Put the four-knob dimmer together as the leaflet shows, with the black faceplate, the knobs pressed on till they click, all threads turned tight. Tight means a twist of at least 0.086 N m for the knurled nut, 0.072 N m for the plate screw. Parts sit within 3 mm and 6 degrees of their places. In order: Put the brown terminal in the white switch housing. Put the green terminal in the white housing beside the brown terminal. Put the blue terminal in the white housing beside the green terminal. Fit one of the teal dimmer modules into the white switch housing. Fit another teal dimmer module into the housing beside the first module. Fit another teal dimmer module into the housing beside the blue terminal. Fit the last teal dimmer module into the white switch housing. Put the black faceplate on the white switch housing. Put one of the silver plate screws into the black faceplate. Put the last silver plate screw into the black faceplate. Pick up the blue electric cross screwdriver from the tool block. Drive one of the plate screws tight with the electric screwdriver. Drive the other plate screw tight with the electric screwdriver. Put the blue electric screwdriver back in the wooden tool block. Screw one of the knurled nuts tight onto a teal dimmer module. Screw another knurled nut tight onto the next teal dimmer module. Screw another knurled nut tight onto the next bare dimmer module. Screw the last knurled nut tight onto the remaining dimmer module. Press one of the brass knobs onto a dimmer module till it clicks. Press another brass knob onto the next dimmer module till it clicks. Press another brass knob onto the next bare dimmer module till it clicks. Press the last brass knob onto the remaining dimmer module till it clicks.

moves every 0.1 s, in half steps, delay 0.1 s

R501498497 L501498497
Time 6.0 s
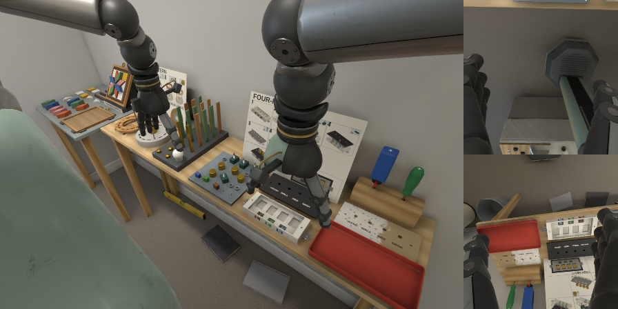C537 R525588330500600500427500569126t500425645i523574647m500574647r477574647e566496269 L449592394500600499573499432126t500576645i523426647m500426647r477426647e381494375

R501494497 L500492496
R500480496e500482500 L500478496e503480501
R500462496e501466502 L498462496e504464503
R500452496e501456502 L501452497e504454503
R500452496e500458500 L500452496e504456500
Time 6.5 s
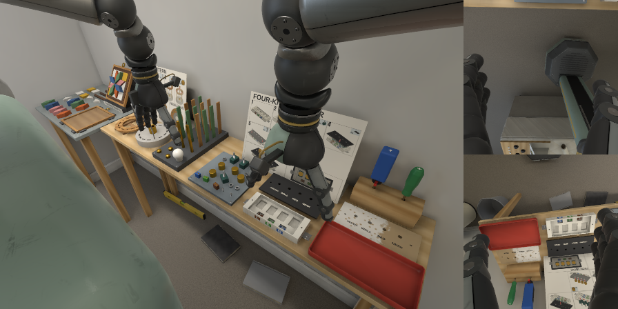C537 R526582330500600500427500569126t500425645i523574647m500574647r477574647e566492268 L449586394500600499573499432126t500576645i523426647m500426647r477426647e381489375

R501456497e498460501 L501454497e504458500
R499466498e500464504 L501464497e505462504
R499482498e501478506 L501482497e506474506
hold
hold
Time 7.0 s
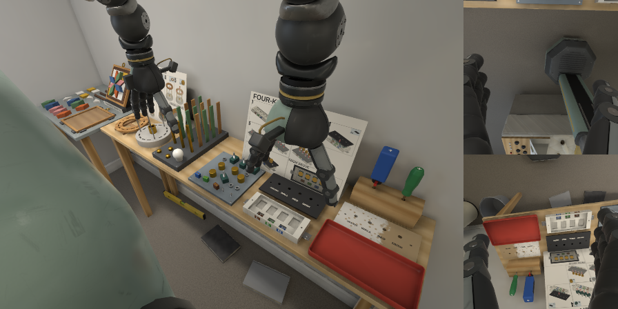C537 R525574330500600499427500569126t500425645i523574647m500574647r477574647e566482269 L449577394500600499573499432126t500576645i523426647m500426647r477426647e381479375

hold
hold
hold
B502504500
B506511501
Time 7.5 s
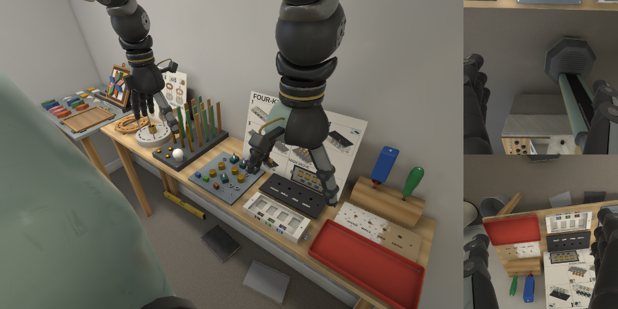C537 R525574330500600500427500569126t500425645i523574647m500574647r477574647e566482269 L449577394500600499573499432126t500576645i523426647m500426647r477426647e381479375

B512521502
B517530503
B522539504
B525545505
B528550506
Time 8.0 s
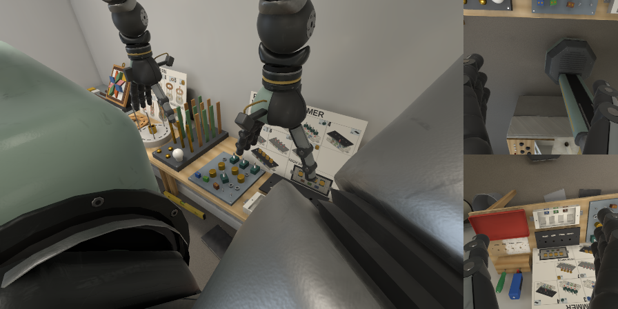C537 R520574347500600500427500568126t500425645i523574647m500574647r477574647e561482284 L443577410500600499574499432126t500576645i523426647m500426647r477426647e376479389

B530555506
B531557506
B532558506
B531556506
B530553506
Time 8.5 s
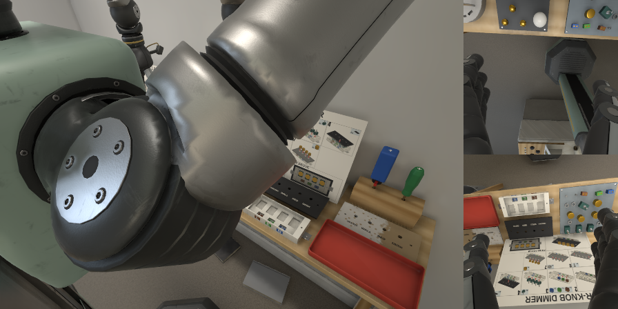C537 R506574383500600499425500566126t500425645i523574647m500574647r477574647e550482319 L428578444500600499575499434126t500576645i523426647m500426647r477426647e362479420

B528550506
B525545505
B521537504
B517530503
B512521502
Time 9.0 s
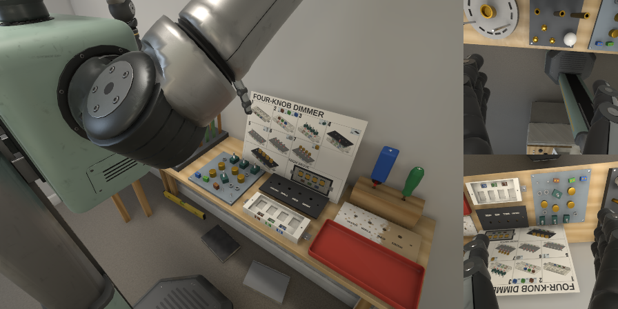C537 R495574411500600499424500565126t500425645i523574647m500574647r477574647e540482349 L415578471500600499577499436126t500576645i523426647m500426647r477426647e349479446

B507512501
hold
hold
hold
hold
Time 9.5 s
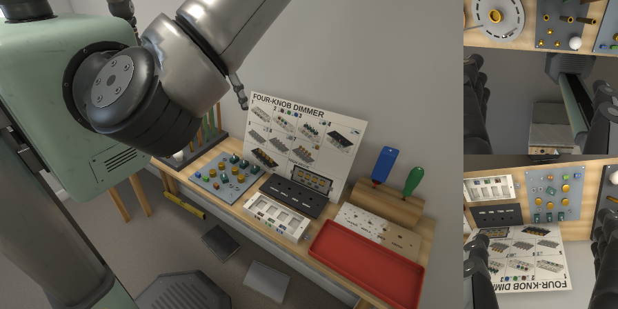C537 R494574415500600500424500565126t500425645i523574647m500574647r477574647e538482356 L414577474500600499577499436126t500576645i523426647m500426647r477426647e346479452

hold
hold
Ri500504498r500504498
Ri500513494r500513494
Ri500518490r500518490
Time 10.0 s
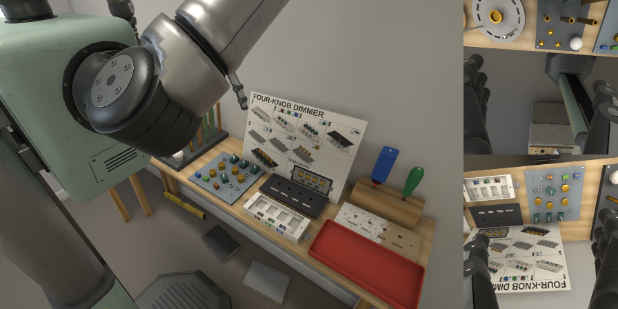C537 R493574416500600499424500564126t500425645i523575646m500574647r477575646e537482357 L414578475500600499577499436126t500576645i523426647m500426647r477426647e346479452

Ri500524485r500524485
Ri500516489r500516489
Ri500512491r500512491
hold
hold
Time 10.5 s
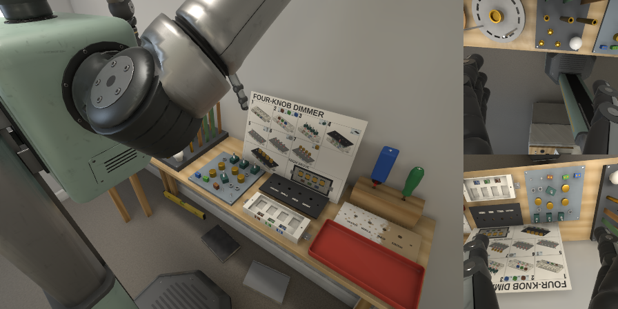C537 R493574415500600499424500564126t500424645i523601631m500574647r477601631e537482357 L414577475500600499577499436126t500576645i523426647m500426647r477426647e346479452

R499506494t500502500m500499500 L487496506
R497514495t500505500m500495500 L473496517
R496524495500502500500t500508500m500492500 L467498524
R494530496t500510500m500490500 L471498522
R491540495501502502500t500511500m500490500 L484498512
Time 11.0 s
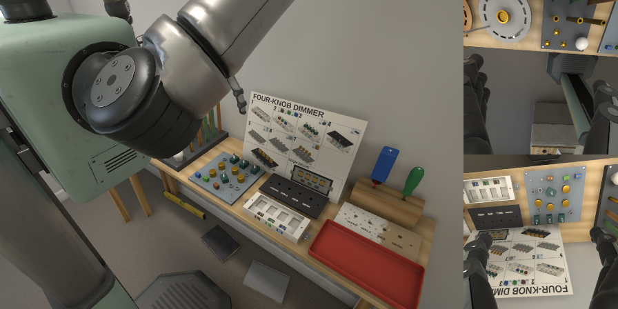C537 R493578415500600499424500565119t500430645i523602629m500567647r477602629e538484358 L408577479500600499577499436126t500576645i523426647m500426647r477426647e343481451

R491544495503502501500t500509500m500490500 L496498500
R492548493502504499500t500507499m500489499
R490550493t500506499m500489499
R489550494501502502500t500506500m500489500e501524522
R489550494501502502500t500507500m500489500
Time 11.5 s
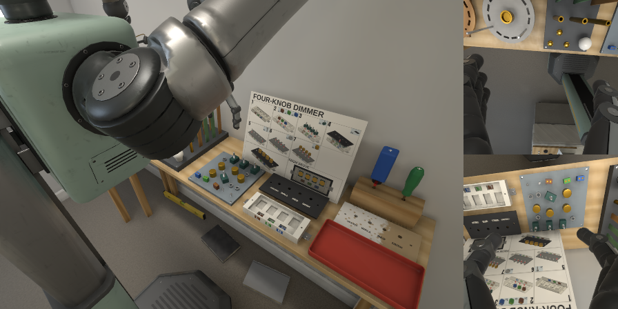C537 R490591414500600500426500567091t500442645i523602629m500551646r477602629e539491363 L407577480500600499577499436126t500576645i523426647m500426647r477426647e342482451

R490548493503502501500t500508500m500489500
R490548493503504501500t500509500m500488500
R490548493t500509500m500488500
R491548495500502500500t500509500m500488500
R491550495500504500500t500509500m500488500
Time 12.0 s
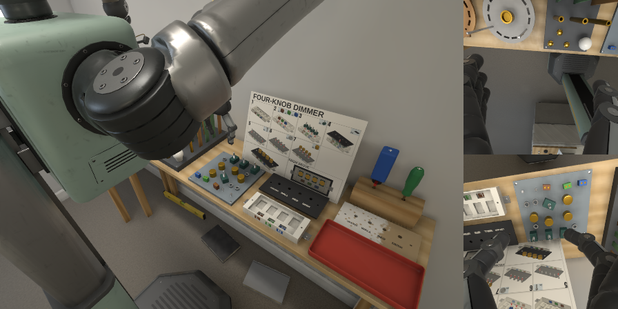C537 R487605413499600501428499569065t500452645i523602629m500534647r477602629e540499369 L407577480500600499577499436126t500576645i523426647m500426647r477426647e342482451

R491548495t500509500m500489500
R490550493503502501500t500509500m500495500e496530520
R490548493503502501500t500510500m500496500
R490548493503504501500t500511500
R491548495t500512500m500498500
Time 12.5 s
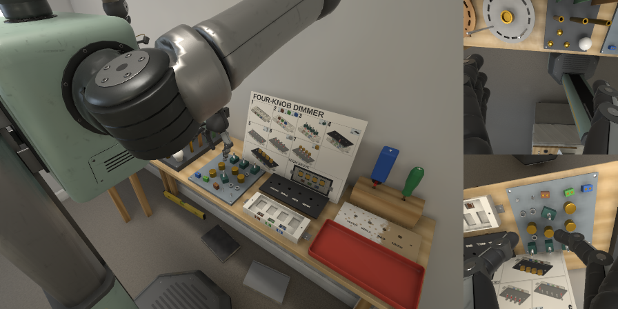C537 R484619413498600501430498571041t500465645i523602629m500523647r477602629e539508375 L407577480500600499577499436126t500576645i523426647m500426647r477426647e342482451

R489550496500502500500t500504499m500495499
R489550494500502500500t500513496i500496503m500479493r500496503
R490550493503504501500t500503499i500501500m500500501r500501500
R491548495503504501500m500501501
R491548495t500500501m500511503e490534516
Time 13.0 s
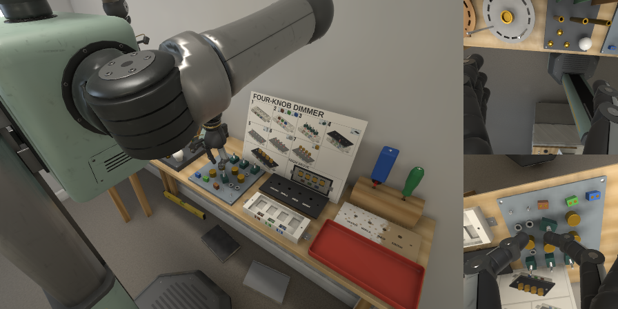C537 R481633412498600502432497573019t500476644i523601630m500513645r477601630e538519380 L407577480500600499577499436126t500576645i523426647m500426647r477426647e342482451

R491544495500502500500t500501501e491532513
R493538494e495532509
R493530494503502501500e496524506
R494524496
R498518496
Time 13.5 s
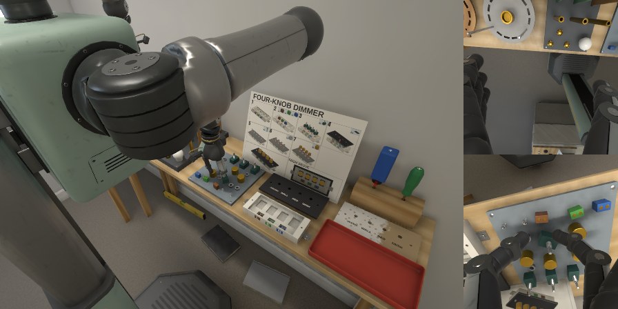C537 R479644412498600503433496574027t500477645i523603629m500522647r477603629e536527383 L407577480500600499577499436126t500576645i523426647m500426647r477426647e342481451

R498508496
hold
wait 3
R501498497
R502496495 L502496495
L501496493
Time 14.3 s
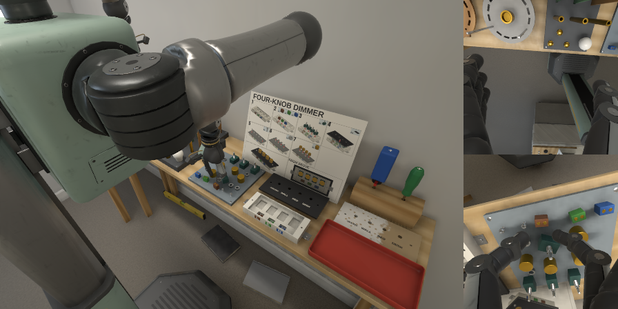C537 R479646411498600503433496574027t500477645i523603629m500522647r477603629e535530383 L407577480500600499577499436126t500576645i523426647m500426647r477426647e342482451

hold
hold
hold
R496522502500502500500
R493546503498504501500
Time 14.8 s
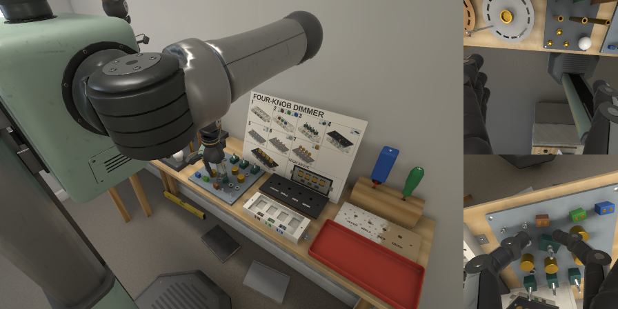C537 R479646411498600503433496575027t500477645i523603629m500522647r477603629e536529383 L407577480500600499577499436126t500576645i523426647m500426647r477426647e342482451

R494552501 L501498497
R499548498e486536509
R501528497e492514506
Re498506501
hold
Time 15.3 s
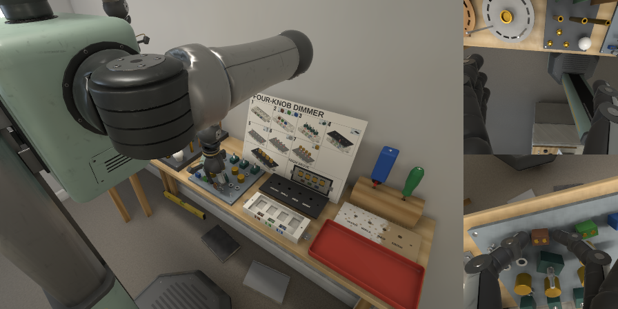C537 R477658412497600502435497576027t500477645i523603629m500522647r477603629e533538386 L407577480500600499577499436126t500576645i523426647m500426647r477426647e342481451

hold
Rt500501500m500498500
Rt500504500m500495500
hold
Rt500504500m500495500
Rt500504500m500495500
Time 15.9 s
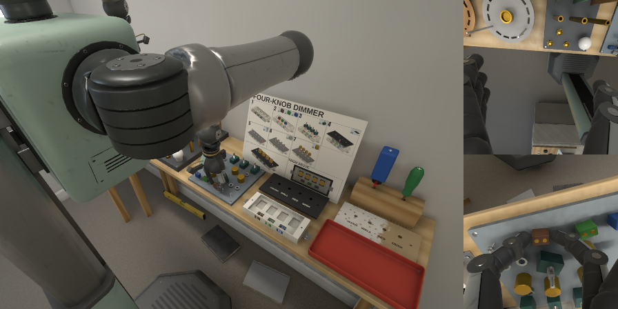C537 R477658412497600502435497576022t500479645i523603629m500518647r477603629e533538385 L407577480500600499577499436126t500576645i523426647m500426647r477426647e342481451

R501498497t500501500m500497499
Rt500504498i500497502m500493497r500497502
Rt500507497i500494505m500488495r500494505
R501496497t500508497i500494505m500488495r500494505
R500478496t500508497i500494505m500488495r500494505
R507462490i500494505m500488496r500494505
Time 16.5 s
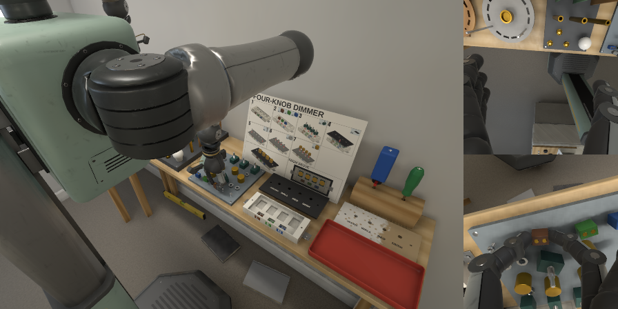C537 R478657412497600502435497576018t500481644i523599632m500516646r477599632e533538385 L407577480500600499577499436126t500576645i523426647m500426647r477426647e342481451

R532466470500496500500i500493505r500493505
R560478445500492500500i500493504r500493504e553472449
R574490432500492500500i500493504r500493504e569490426
R577496429501492502500i500493504r500493504e572508404
R579498428500490500500i500493504r500493504e573520391
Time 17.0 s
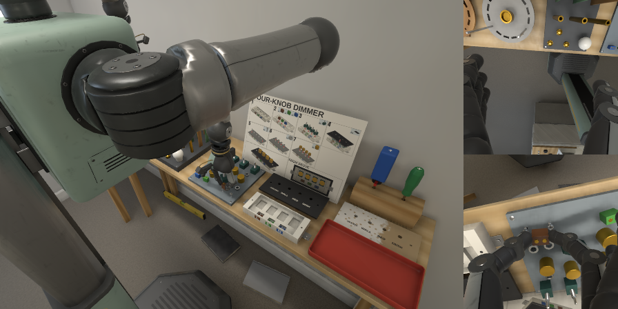C537 R487651404498600502432497573017t500481644i523589639m500516646r477589639e544532374 L407577480500600499577499436126t500576645i523426647m500426647r477426647e342481451

R577498429500490500500e563526380
R573500430500492500500i500493503r500493503e552516381
R572502433500492500500e540512382
R557502447500492500500e526516400
R543502460e515512424
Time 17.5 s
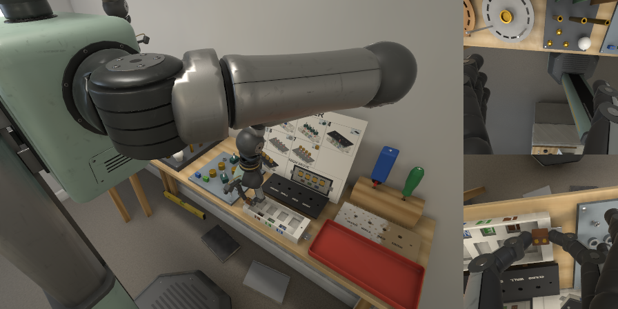C537 R510651384497600502425496566017t500481644i523579644m500516646r477579644e560537342 L407577480500600499577499436126t500576645i523426647m500426647r477426647e342482451

R524500480
R506500493
hold
hold
hold
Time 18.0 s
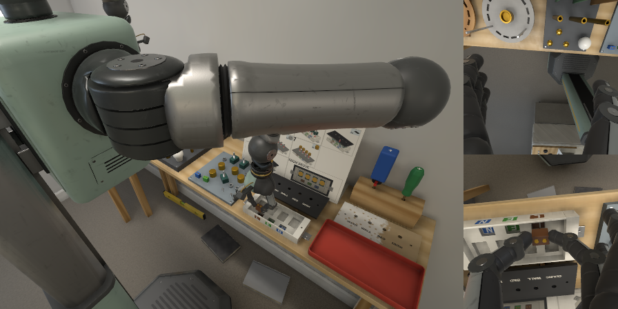C537 R516651378497600502424496565017t500481644i523578644m500516646r477578644e562538331 L407577480500600499577499436126t500576645i523426647m500426647r477426647e342481451

hold
R501500497
R504504500500498500500
R506506499
R504506498
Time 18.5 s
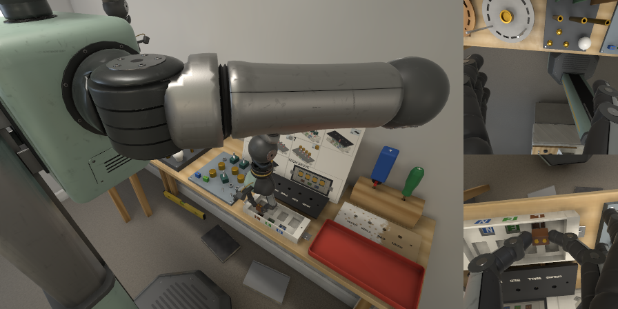C537 R517651378497600502424497565017t500481644i523578644m500516646r477578644e562538331 L407577480500600499577499436126t500576645i523426647m500426647r477426647e342481451

R502508499
R501510497
R499508498
R499508498
R499510498
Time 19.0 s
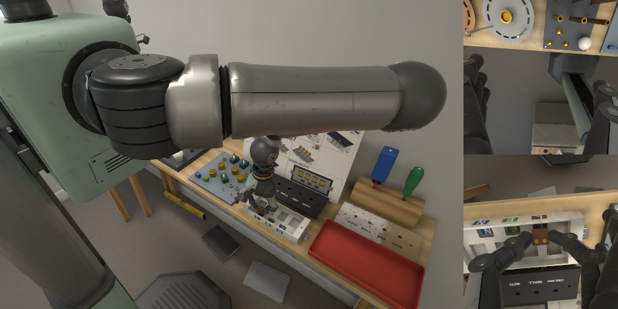C537 R518654378497600502424497564017t500481644i523578644m500516646r477578644e562540331 L407577480500600499577499436126t500576645i523426647m500426647r477426647e342481451

R499510498
R499508498
R499508498502500499500
R501508497
R501510497
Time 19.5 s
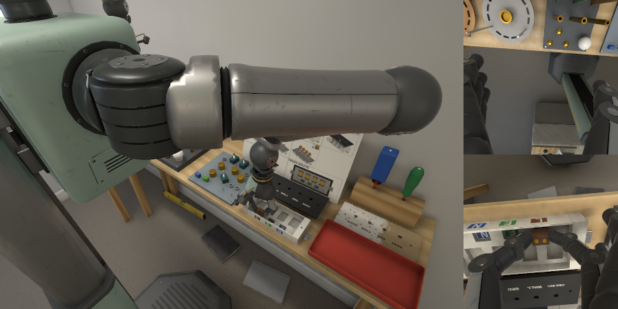C537 R517657378497600502423496564017t500481644i523578644m500516646r477578644e562541332 L407577480500600499577499436126t500576645i523426647m500426647r477426647e342481451

R499510498
R499508498
R499506498
hold
R499498498
